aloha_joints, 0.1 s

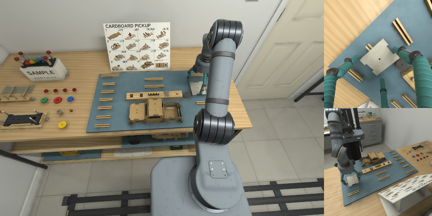R joints 4 8 50 85 -14 53 -118, 637 -102 55, -1 0 -100, -100 -3 1, 115. Torso joints 774. Base. Camera 10 164 775, 54 -3 -84, -6 -100 0
[0.076, 0.137, 0.870, 1.486, -0.240, 0.925, -2.062, 0.90, 0.774, 0.000, 0.000, 0.000]

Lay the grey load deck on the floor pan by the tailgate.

[0.076, 0.138, 0.870, 1.484, -0.241, 0.926, -2.061, 0.90, 0.774, 0.000, 0.000, 0.000]
